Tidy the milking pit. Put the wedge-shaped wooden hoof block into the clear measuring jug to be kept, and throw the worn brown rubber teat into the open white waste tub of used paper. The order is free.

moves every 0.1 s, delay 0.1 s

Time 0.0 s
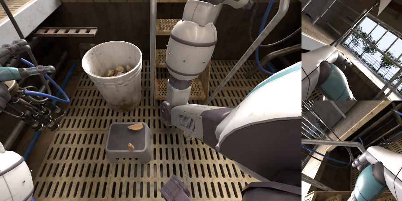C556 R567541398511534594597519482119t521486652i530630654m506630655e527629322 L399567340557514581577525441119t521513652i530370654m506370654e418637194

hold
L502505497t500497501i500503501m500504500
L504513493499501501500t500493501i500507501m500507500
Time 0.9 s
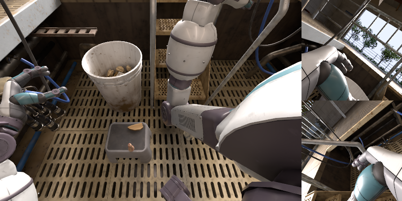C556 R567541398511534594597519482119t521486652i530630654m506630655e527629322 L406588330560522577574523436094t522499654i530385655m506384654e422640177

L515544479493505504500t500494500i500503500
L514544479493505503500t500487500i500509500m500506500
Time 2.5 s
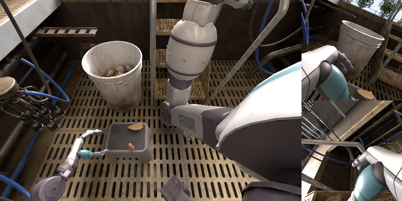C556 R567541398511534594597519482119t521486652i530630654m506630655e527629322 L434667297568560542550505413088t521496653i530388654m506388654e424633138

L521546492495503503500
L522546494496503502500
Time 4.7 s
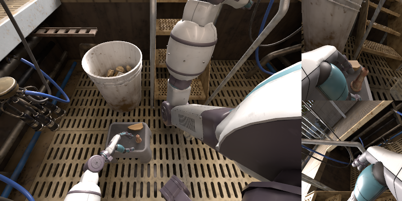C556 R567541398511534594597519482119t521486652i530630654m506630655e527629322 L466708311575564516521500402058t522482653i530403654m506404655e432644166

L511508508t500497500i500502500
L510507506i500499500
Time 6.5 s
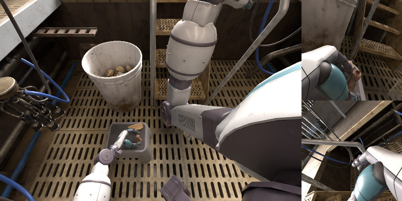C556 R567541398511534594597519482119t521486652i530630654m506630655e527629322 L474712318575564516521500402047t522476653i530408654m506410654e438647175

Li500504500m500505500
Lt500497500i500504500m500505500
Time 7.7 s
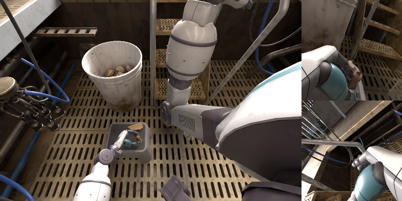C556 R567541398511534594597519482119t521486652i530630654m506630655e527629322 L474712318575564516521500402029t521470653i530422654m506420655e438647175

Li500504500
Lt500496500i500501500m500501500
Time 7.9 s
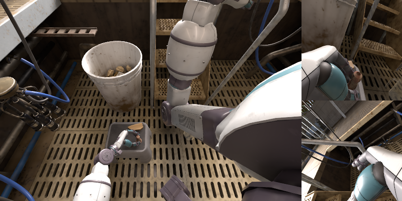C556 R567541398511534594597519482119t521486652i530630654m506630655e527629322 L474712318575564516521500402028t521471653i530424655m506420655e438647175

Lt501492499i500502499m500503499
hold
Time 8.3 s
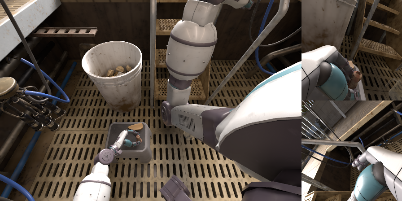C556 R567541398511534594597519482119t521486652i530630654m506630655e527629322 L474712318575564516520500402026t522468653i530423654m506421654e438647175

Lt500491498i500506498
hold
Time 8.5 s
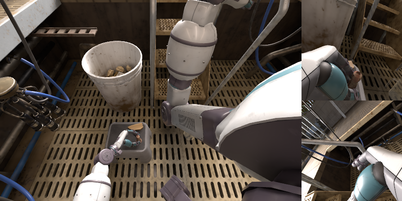C556 R567541398511534594597519482119t521486652i530630654m506630655e527629322 L474712318575564516520500402025t521468653i530424654m506422654e438647175

Lt501490498i500507498m500505498
L500495501m500505499
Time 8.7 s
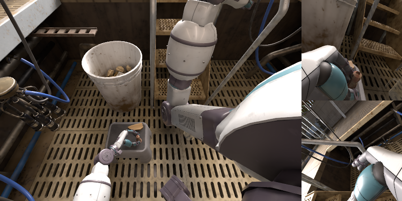C556 R567541398511534594597519482119t521486652i530630654m506630655e527629322 L474712318575564516521500402024t521467653i530424654m506422654e438647175

L499484502m500504499
L497471504
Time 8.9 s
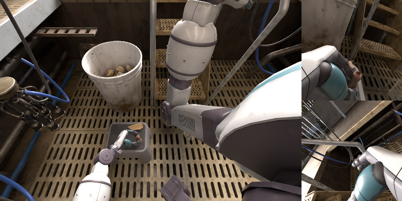C556 R567541398511534594597519482119t521486652i530630654m506630655e527629322 L474710318575564516521500402023t521467653i530425654m506423654e438646175

L495459508
L493452512500499499500
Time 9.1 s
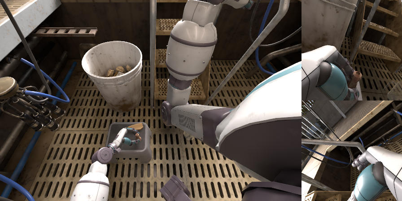C556 R567541398511534594597519482119t521486652i530630654m506630655e527629322 L474703319575565516521500402022t521467653i530425654m506423654e436646174

L491450516500498499500t501489498m500504499
L490450518500497500500t501488497i500508498m500504498
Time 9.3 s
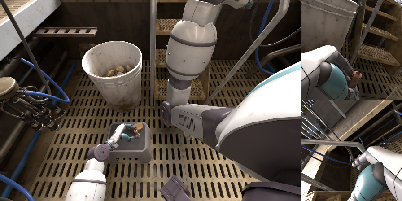C556 R567541398511534594597519482119t521486652i530630654m506630655e527629322 L472693322575564517522500402022t521466653i530425654m506423654e434645174

L488450521500496500500t501487497
L486451523500495499500t501487497i499509498m500505498
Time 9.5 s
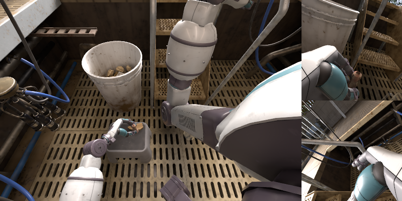C556 R567541398511534594597519482119t521486652i530630654m506630655e527629322 L470682326574564518524500403021t521466653i530425654m506423654e433645176

L486453525500494499500
L485454527501494500500
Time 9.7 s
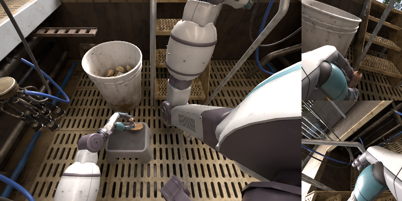C556 R567541398511534594597519482119t521486652i530630654m506630655e527629322 L466671332574564521528499404021t521465653i530426654m505424654e431644179

L484455529501494500500
L483457530500493500500
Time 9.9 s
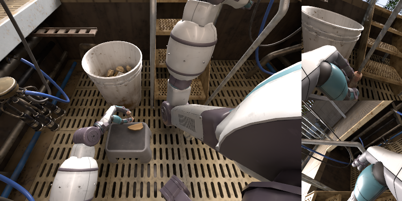C556 R567541398511534594597519482119t521486652i530630654m506630655e527629322 L463662338573564525532500405020t521465653i529426654m505424654e431644184

L483459531500493500500
L482460533500493500500
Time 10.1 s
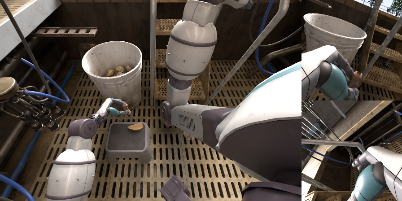C556 R567541398511534594597519482119t521486652i530630654m506630655e527629322 L459652344572564529537500407020t521465653i529426654m505424654e430643190

L480461534500493500500e485488533
L480464535501492500500e473481532
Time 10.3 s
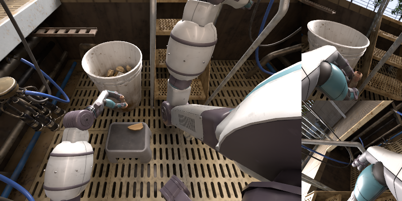C556 R567541398511534594597519482119t521486652i530630654m506630655e527629322 L455644352571563532542499409020t521465653i529426654m505424654e430642197

L478466537501492500500e467476532
L478469539500492500500e468473534
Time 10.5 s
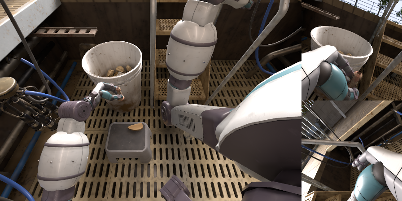C556 R567541398511534594597519482119t521486652i530630654m506630655e527629322 L451636359569563536547500412020t521465653i529426654m505424654e424638204

L477471540500492500500e474473535
L476475541501492500500e487478536
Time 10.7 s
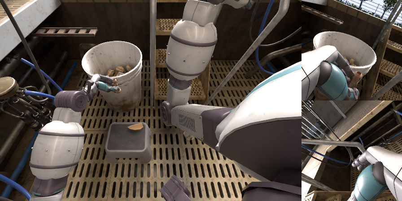C556 R567541398511534594597519482119t521486652i530630654m506630655e527629322 L446629368567563540552500414020t521465653i529426654m505424654e417632211

L475478543501492500500
L475482545500493500500
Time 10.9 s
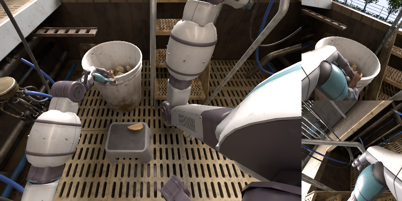C556 R567541398511534594597519482119t521486652i530630654m506630655e527629322 L440624377565562544556500417020t521465653i529426654m505424654e413627219

L474487546500493500500
L473493547501493500500
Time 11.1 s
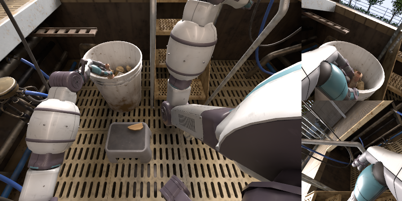C556 R567541398511534594597519482119t521486652i530630654m506630655e526629322 L435620387563562547560499420020t521465653i529426654m505424654e414623228

L474499547501493500500e507480537
L474506547500493501500e507478537
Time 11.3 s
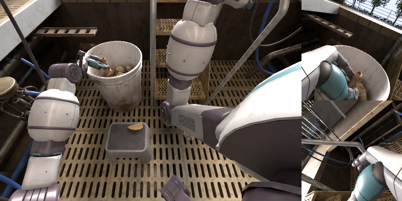C556 R567541398511534594597519482119t521486652i530630654m506630655e527629322 L429619397561562550564499423020t521465653i529426654m505424654e415619236

L474514546500493501500e508477536
L476523543501494501500e501472532
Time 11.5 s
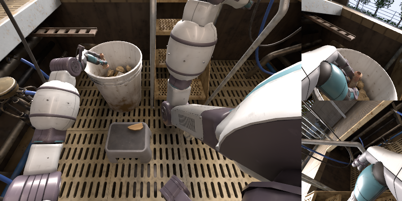C556 R567541398511534594597519482119t521486652i530630654m506630655e527629322 L423620407559562552567499426020t521465653i529426654m505424654e416614245

L478531539501495500500e494465529
L480538531500495500500e493465527
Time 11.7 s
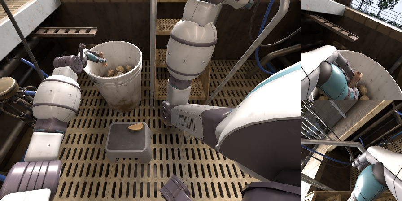C556 R567541398511534594597519482119t521486652i530630654m506630655e526629322 L418626417557562554569500428020t521465653i529426654m505424654e416608252

L485543523e498469525
L489540515500498501500e503476521
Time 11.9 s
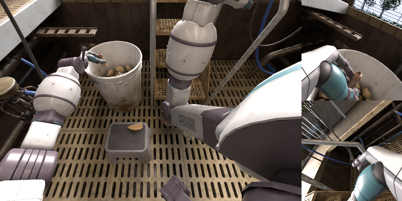C556 R567541398511534594597519482119t521486652i530630654m506630655e527629322 L415634423556561556571499430020t521465653i529426654m505424654e415599258

L493531507e504485514
L497520502e503493507
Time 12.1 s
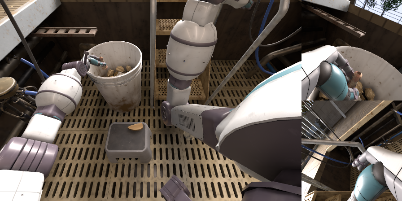C556 R567541398511534593597519482119t521486652i530630654m506630655e527629322 L413641426555562556572499430020t521465653i529426654m505424654e415594263

L498509500e502497503
Le501499500
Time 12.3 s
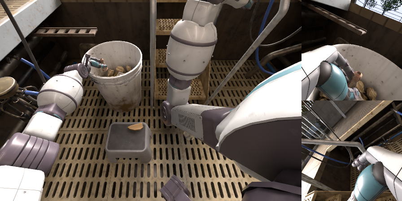C556 R567541398511534594597519482119t521486652i530630654m506630655e527629322 L412644426555562557572500431020t521465653i529426654m505424654e416592265

hold
hold
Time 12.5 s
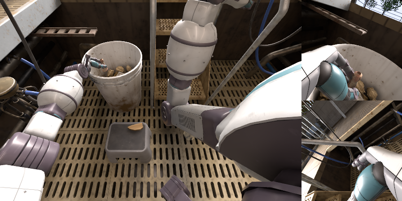C556 R567541398511534594597519482119t521486652i530630654m506630655e527629322 L412645426555562557572500431020t521465653i529426654m505424654e416592265

L500501500
hold
L500501500
hold
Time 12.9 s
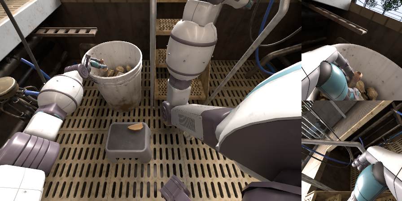C556 R567541398511534594597519482119t521486652i530630654m506630655e527629322 L412645426555562556572500431020t521465653i529426654m505424654e416592265

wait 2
Lt501494499i500505499m500502500
Lt501500500i500501500m500501500
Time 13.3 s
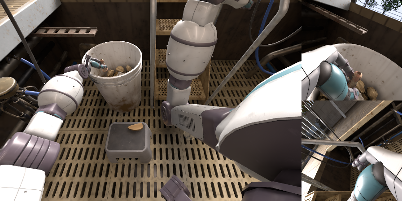C556 R567541398511534594597519482119t521486652i530630654m506630655e527629322 L412645426555562556572500431020t521465653i529426654m505424654e416592265

Lt500501500i500499500m500499500
hold
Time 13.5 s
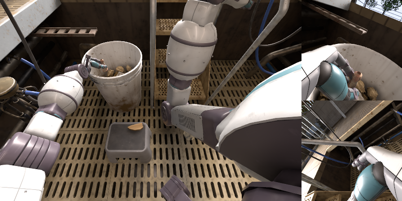C556 R567541398511534594597519482119t521486652i530630654m506630655e527629322 L412645426555562556572500431021t521466653i529426655m505424655e416592265

Lt500500499i500499500m500498500
Lt500501500i500499500
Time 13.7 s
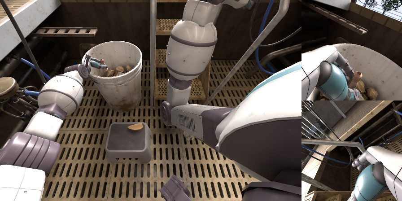C556 R567541398511534594597519482119t521486652i530630654m506630655e527629322 L412645426555562556572500431024t521468653i529425655m505423654e416592265

Lt500504500i500495500m500494500
Lt500509500i500486499m500490499
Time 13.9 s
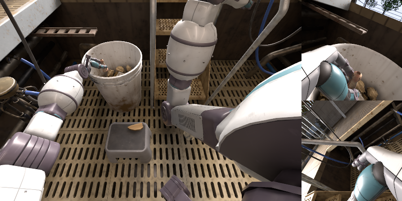C556 R567541398511534594597519482119t521486652i530630654m506630655e527629322 L412645426555562556572500431025t521468653i529424655m505422655e416592265

Lt500507501i500488500m500491500
Lt500503500
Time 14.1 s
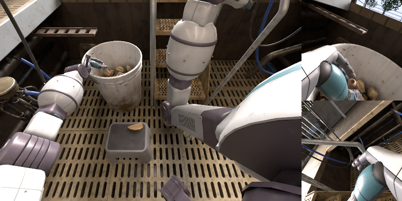C556 R567541398511534594597519482119t521486652i530630654m506630655e527629322 L412645426555562556572500431033t521471653i529419655m505417654e416592265

Lt500499500i501498500
Lt501497500
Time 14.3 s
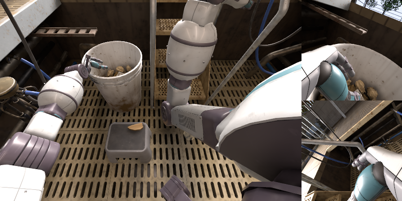C556 R567541398511534594597519482119t521486652i530630654m506630655e527629322 L412645426555562556572500431043t521476653i529412655m505412654e416592265

hold
hold
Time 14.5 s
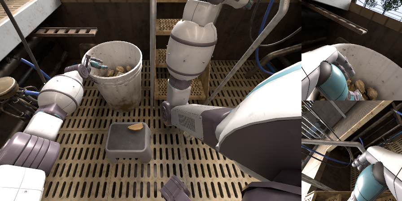C556 R567541398511534594597519482119t521486652i530630654m506630655e527629322 L412645426555562556572500431042t521474653i530411654m505412655e416592265

Lt500499500
hold
hold
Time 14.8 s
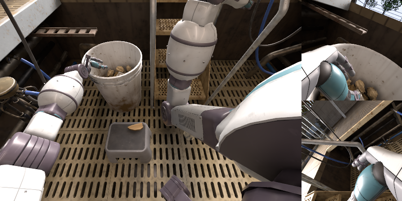C556 R567541398511534594597519482119t521486652i530630654m506630655e527629322 L412645426555562556572500431041t521473653i530411654m505412655e416592265

L500499500
hold
hold
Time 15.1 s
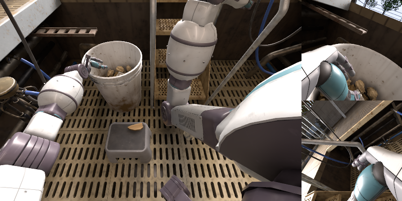C556 R567541398511534594597519482119t521486652i530630654m506630655e527629322 L412645426555562556572500431041t521473653i530411654m505412655e416592265

hold
R496505507500499500500t500503501i500497501m500497500 L500491500e492494497
R491511516500497499500t500504501i500495501m500495500 L501480498e482490494
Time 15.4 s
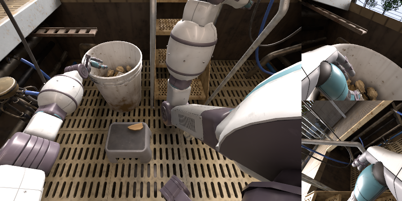C556 R567541398510534594597519482119t521486652i530630654m506630655e526630321 L412645426555562556572499431041t521473653i530411654m505412655e415591265

R485520522500495498500t500505501m500495500 L501468494e475491487
R481527524500494498500t500504501i500495500m500495500 L504462489500499500500e474496481
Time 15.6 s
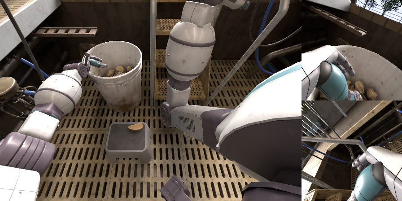C556 R564544402508534594597518485116t521490653i530625655m506627654e527632318 L412639426554562557572500431041t521473653i530411654m505412655e410589262

R479534522500492498500i500499500m500499500 L506460481500496500500
R479538517500491498500t500508502i500496501m500498500e531523467 L508460475499493500500
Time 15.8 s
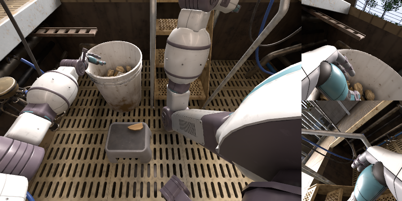C556 R561549406505534594598517488112t522492653i530624655m506625654e527634315 L413633424554562557573500431041t521473653i530411654m505412655e407589260

R481543509501490497500t500502500i500499500m500498500e544526462 L510464468499489500500m501500500
R483547504501488497500t500504501i500496501e556525458 L512466464499485501500
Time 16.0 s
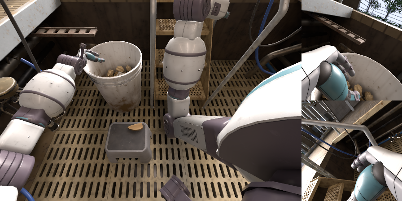C556 R556558410500534594599515495110t521493654i530623655m506624654e533639309 L415625418551562560576500435041t521473653i530411654m505412655e402592254

R483549497500486496500t500512501i500492501m500495500e555523452 L513472459499483500500
R485549491500486496500t500499499i500501499m500499500e546519445 L513473457499483500500
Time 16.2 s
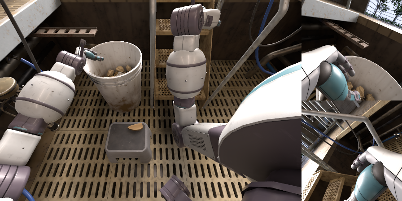C556 R551570411491533594599512505105t522496654i530620655m506622654e549646295 L417615409541563566585500447041t521472653i530411654m506412655e400600244

R487549485500486496500t500501500i500499500m500498500 L514478458499485500500
R489548481500485496500t500492498i500505499m500501500 L512482461499488501500
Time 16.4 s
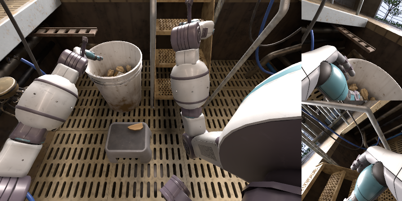C556 R548578410485534593599510512095t522503655i530616656m506620654e553648288 L419611402535563569590500456041t521472653i530411654m506412655e400602241

R491546478500484496500m500501500 L511488470499492501500
R491545475500483496500 L507493479499495500500
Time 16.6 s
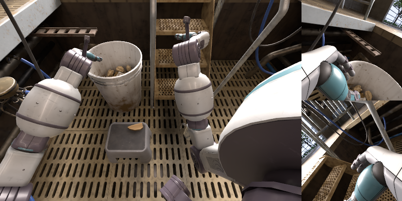C556 R546588406476534591597506523101t521498654i530619655m506620654e562651275 L421607393527563572593500465041t521472653i530411654m506412655e401606238

R491542472500483495500 L504498489
R492540471500482495500e551487440 L502501496
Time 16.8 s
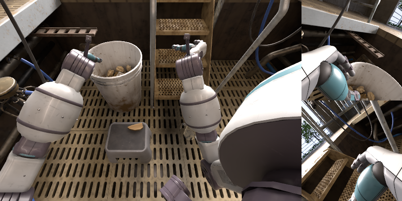C556 R543598401467535588594504534105t521495653i530621655m506621654e572651261 L422605388524563574595501469041t521472653i530411654m506412655e401608236

R491537471500482495500e551482447 L501501500499500500500
R491533472500482495500e559475458
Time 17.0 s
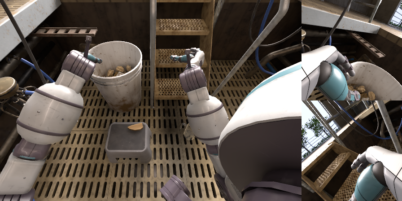C556 R541607394457537583589500546106t521495653i530621655m506621654e583648248 L423605387524564573595500469041t521472653i530411654m506412655e401608235

R490530474500482495500e574465474
R489529475500482495500e583455489 L500500500
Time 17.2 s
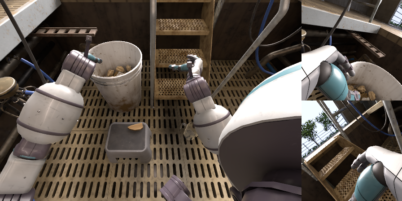C556 R539614388449538577582497557106t521495653i530621655m506621654e594644239 L423605387524564573595500469041t521472653i530411654m506412655e401608235

R488529476500482495500e581450501
R487528477500481495500e574449511
